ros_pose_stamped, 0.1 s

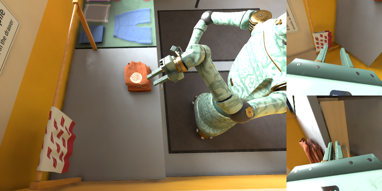R 592 -212 791, 79 0 -61, -61 0 -79, 9. L 713 180 1272, 80 17 -58, -60 17 -78, 40. Base. Camera 754 537 1896, 0 -41 -91, -100 1 -1
right_pose: {position: {x: 0.5917, y: -0.2124, z: 0.7907}, orientation: {x: -0.634, y: 0.637, z: -0.310, w: 0.310}}
right_gripper: {position: 0.0087}
left_pose: {position: {x: 0.7130, y: 0.1800, z: 1.2722}, orientation: {x: -0.601, y: 0.655, z: -0.231, w: 0.396}}
left_gripper: {position: 0.0397}
base: {forward: 0.0000, left: 0.0000, turn_left: 0.000}

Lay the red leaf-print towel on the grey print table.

right_pose: {position: {x: 0.5878, y: -0.2045, z: 0.8246}, orientation: {x: -0.636, y: 0.637, z: -0.309, w: 0.307}}
right_gripper: {position: 0.0117}
left_pose: {position: {x: 0.7129, y: 0.1801, z: 1.2724}, orientation: {x: -0.601, y: 0.655, z: -0.231, w: 0.396}}
base: {forward: 0.0001, left: 0.0000, turn_left: 0.000}
